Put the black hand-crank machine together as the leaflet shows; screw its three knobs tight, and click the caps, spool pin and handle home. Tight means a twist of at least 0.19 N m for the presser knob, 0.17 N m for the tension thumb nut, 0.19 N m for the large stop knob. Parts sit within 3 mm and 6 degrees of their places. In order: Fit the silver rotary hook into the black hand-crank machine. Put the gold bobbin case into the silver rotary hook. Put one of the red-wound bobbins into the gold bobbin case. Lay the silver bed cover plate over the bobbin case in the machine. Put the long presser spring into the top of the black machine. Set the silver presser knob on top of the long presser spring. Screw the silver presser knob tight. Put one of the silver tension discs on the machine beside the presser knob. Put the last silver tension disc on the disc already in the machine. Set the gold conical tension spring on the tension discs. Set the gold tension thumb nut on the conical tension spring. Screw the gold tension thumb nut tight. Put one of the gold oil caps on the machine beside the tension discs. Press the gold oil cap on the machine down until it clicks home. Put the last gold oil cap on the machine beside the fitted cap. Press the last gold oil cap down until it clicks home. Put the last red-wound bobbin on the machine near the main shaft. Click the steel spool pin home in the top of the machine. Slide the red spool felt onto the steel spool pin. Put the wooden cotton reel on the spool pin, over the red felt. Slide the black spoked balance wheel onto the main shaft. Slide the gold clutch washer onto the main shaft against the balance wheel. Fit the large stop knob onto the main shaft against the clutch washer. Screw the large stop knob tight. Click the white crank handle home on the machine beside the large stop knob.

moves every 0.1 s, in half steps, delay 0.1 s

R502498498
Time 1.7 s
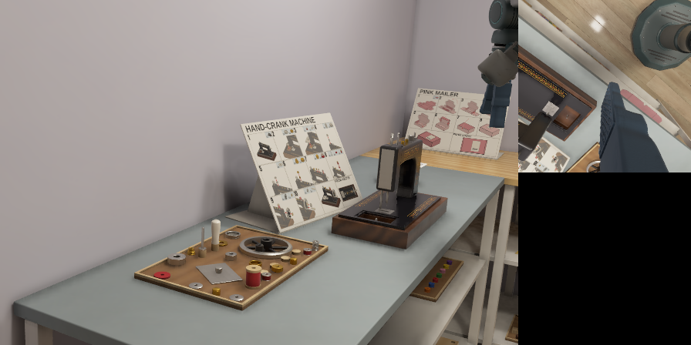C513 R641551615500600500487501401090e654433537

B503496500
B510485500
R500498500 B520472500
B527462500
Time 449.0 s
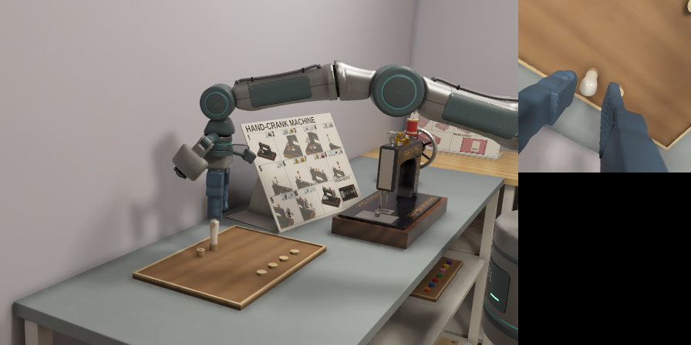C513 R480606589500600500479500402030e574529582

hold
R504498501
hold
hold
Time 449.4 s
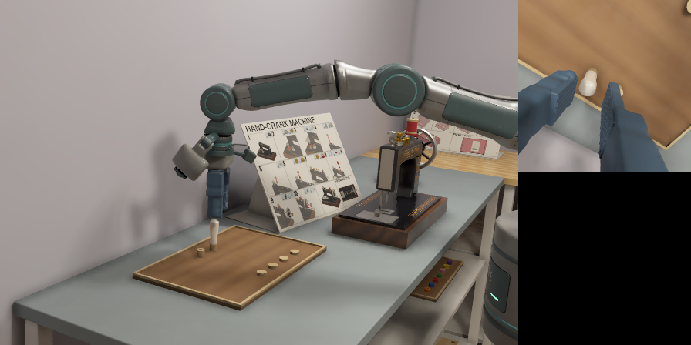C513 R480606589500600500479500402030e574529582

hold
hold
hold
hold
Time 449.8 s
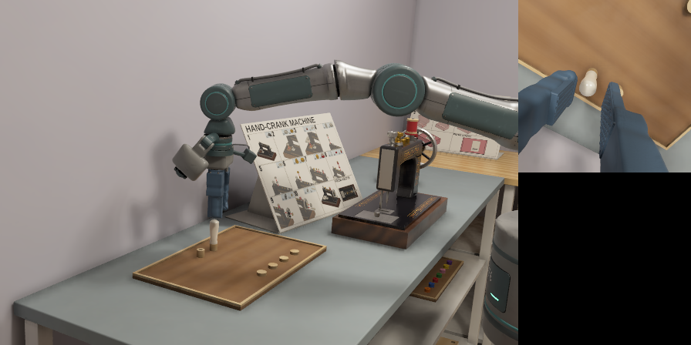C513 R480606589500600500479500402030e574529582

hold
hold
R499508506
R494522509
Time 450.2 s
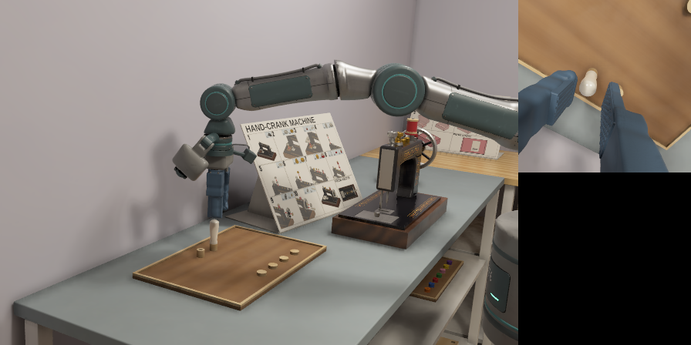C513 R479606590500600500479500402030e574530582

R496536510500502500500
R499538506
R501532504
R504524503
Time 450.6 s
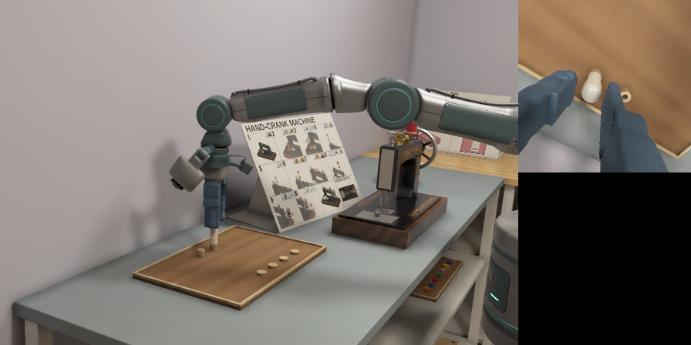C513 R478614591500600500478500402030e572537583

R506514501
R506506503500500500493
hold
R506500501
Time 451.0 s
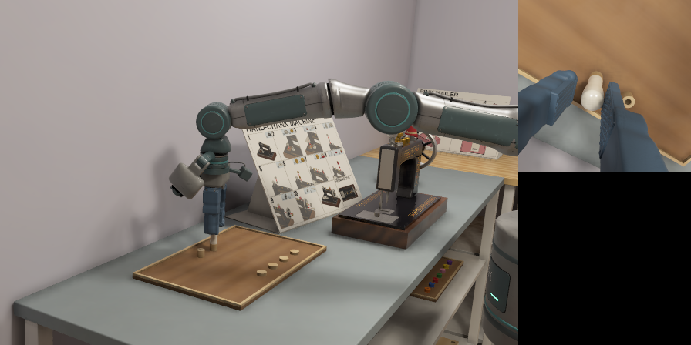C513 R478617592500600500478500402023e572539583

hold
R506498499
hold
R504498499500500502490
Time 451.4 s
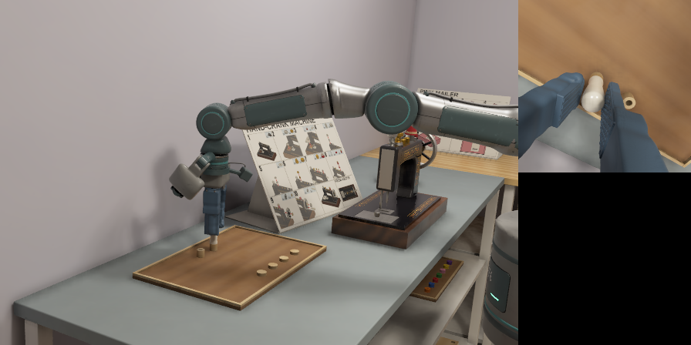C513 R478617592500600500478500402023e572539583

hold
hold
hold
R504496501500500500493
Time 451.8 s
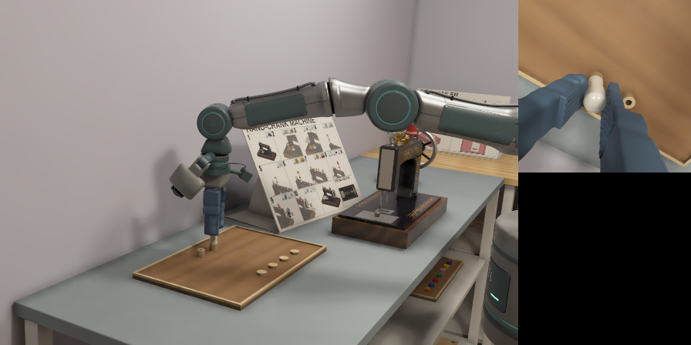C513 R478617592500600500478500402019e572537583

hold
R506498501
hold
hold
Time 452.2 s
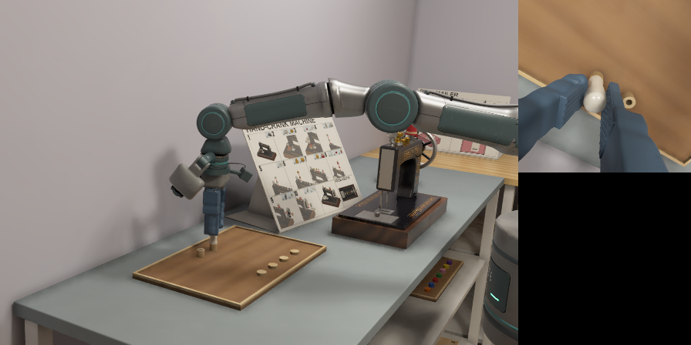C513 R478617592500600500478500402019e572538583

hold
R504484499
R506470499
R510454500500500498500
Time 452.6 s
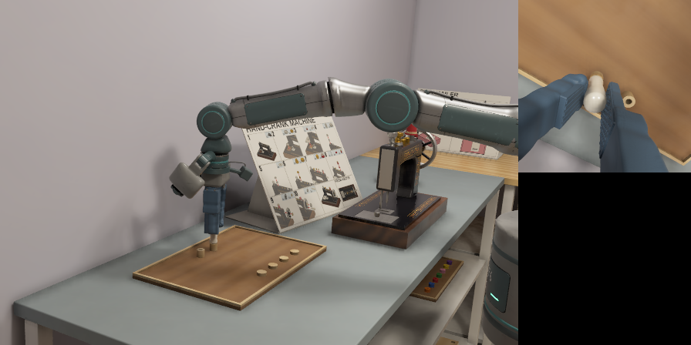C513 R478615592500600500478500402019e572537583

R518450499497502495500
R539450496493508493500
R565454497490512488500
R594462495483516483500
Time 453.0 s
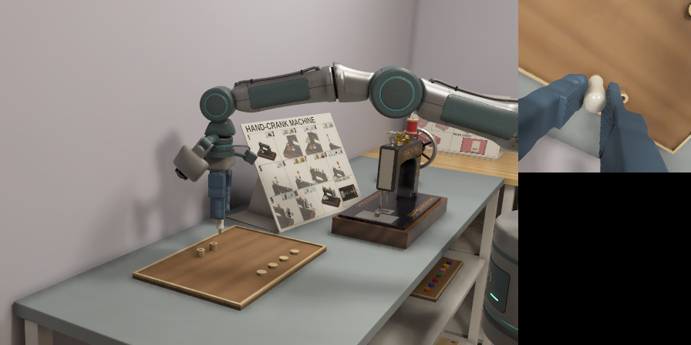C513 R485605591505600496473497404019e576524584

R610474496477520480500
R613484501477522478500
R603488503479518480500
R585488502484514485500
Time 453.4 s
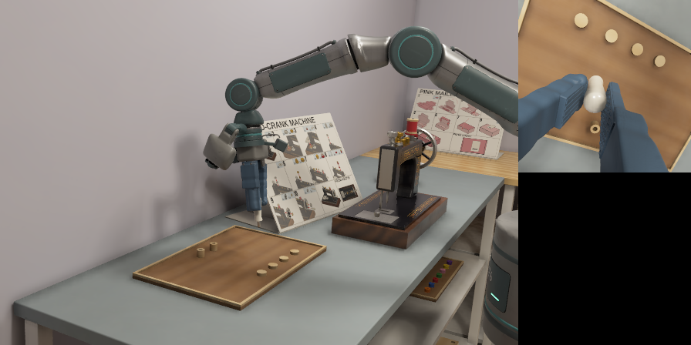C513 R507601592516596479459487410019e585506589

R569486501489508490500
R548488502495504495500
R532490501
R516494501
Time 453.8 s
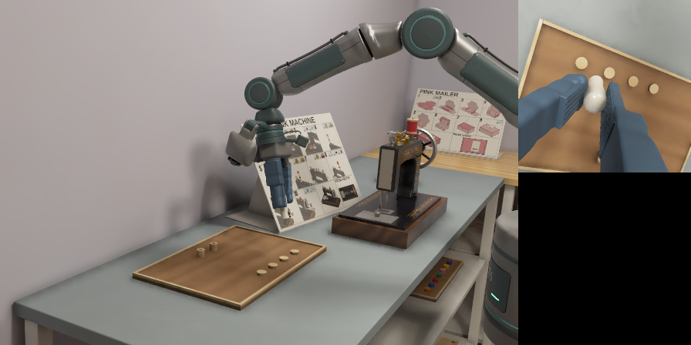C513 R518599592519595473455484412019e590498591

R506496499500500498500
hold
hold
hold
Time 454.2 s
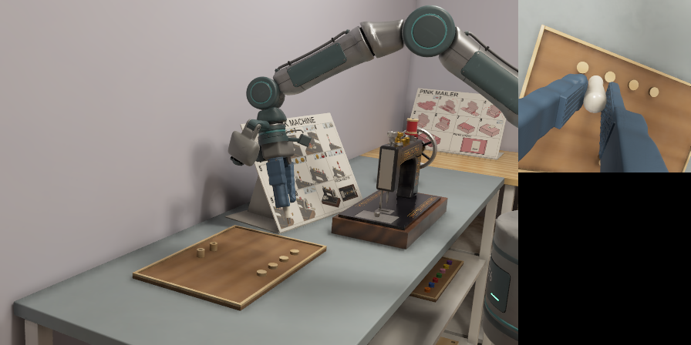C513 R518599592520594473455485412019e590498591

hold
hold
R500498500
hold
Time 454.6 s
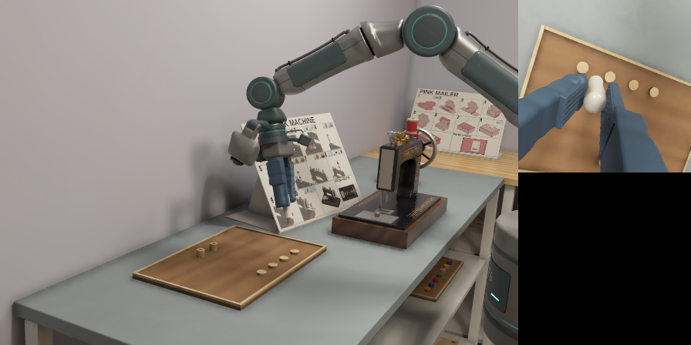C513 R518599592520594473455485412019e590499591

hold
R502496498
hold
B499498500
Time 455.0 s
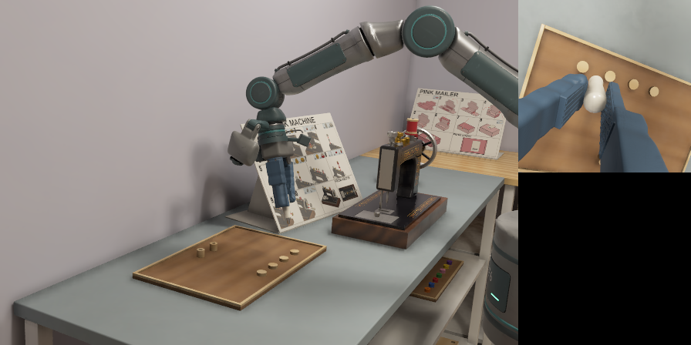C513 R518599592520594473455485412019e590499591

B496491500
B492482500
B487472500
B483462500
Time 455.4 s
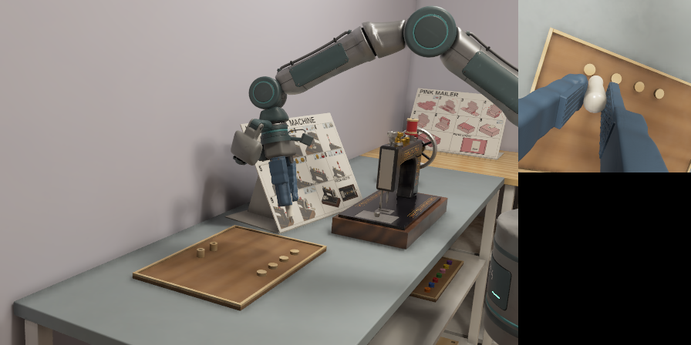C513 R521599598520594474455485412019e594498598

B479454499
B476448499
B473443499
B472439500
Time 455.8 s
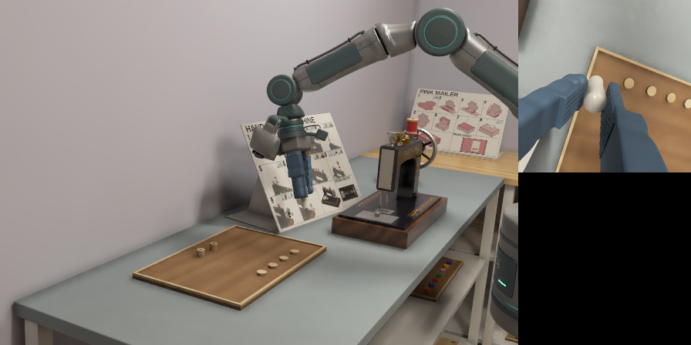C513 R534599619520594474454485412019e606498618

B471437499
B471436499
B471438499
B473441499
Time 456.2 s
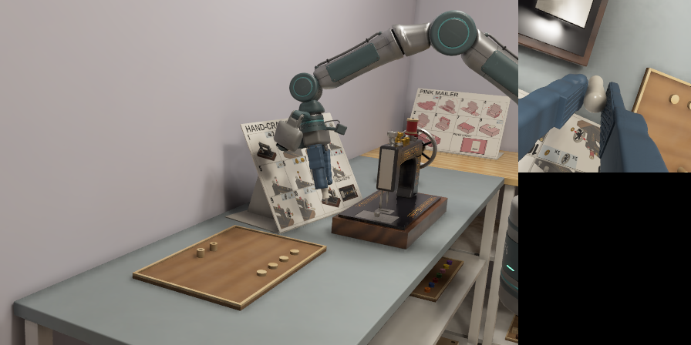C513 R549599644520594473454485412019e621499643

B475445499
B478451500
B481459500
B485467500
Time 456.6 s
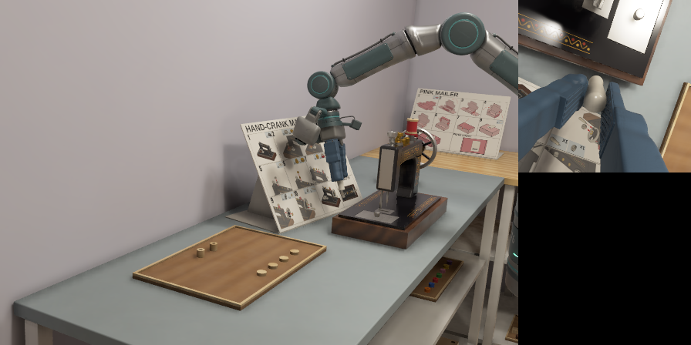C513 R561599664520594473454485413019e633499663

B489476499
B493486500
hold
hold
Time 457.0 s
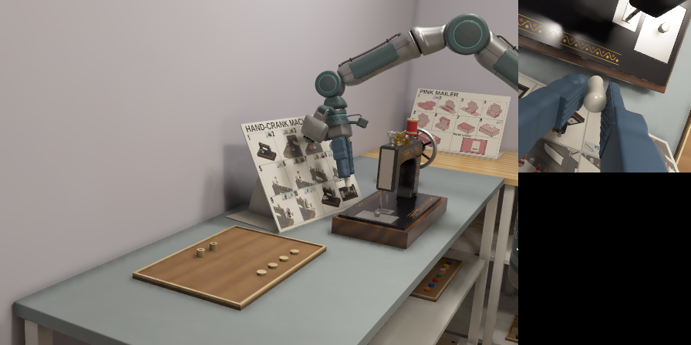C513 R565599671520594473454485413019e637499669

hold
hold
hold
hold
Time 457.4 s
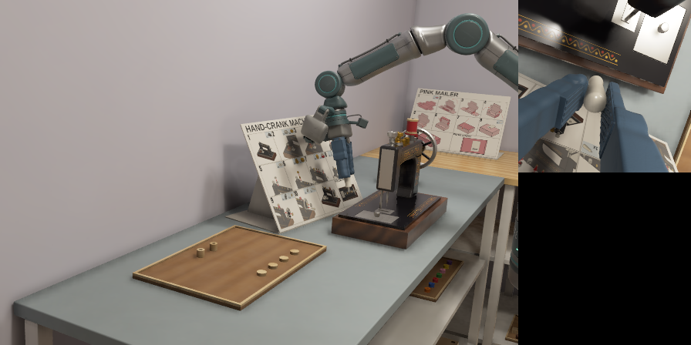C513 R565599670520594473454485412019e637499669

hold
hold
hold
hold
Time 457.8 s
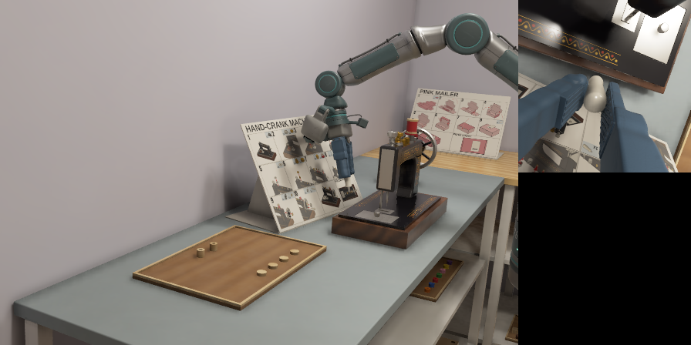C513 R565599670520594473454485412019e637499669

hold
hold
hold
hold
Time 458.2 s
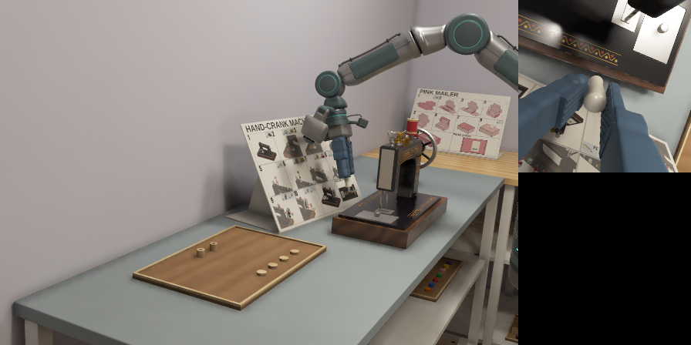C513 R565599670520594473454485412019e637499669

hold
hold
hold
R515490509498502500500
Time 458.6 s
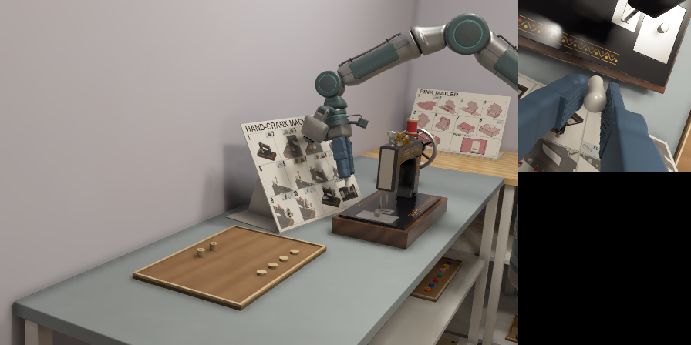C513 R565599670520594473454485412019e637499669

R527480521496504497500
R541456533489512492500
R552438541480520485500
R556428544471528479500
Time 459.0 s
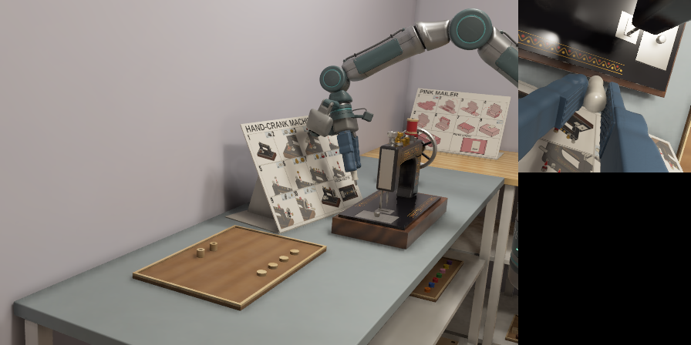C513 R572592677522591465446481418019e641494674

R554428543467530478500
R550432539465532480500
R549436536463534482500
R547442536460534485500
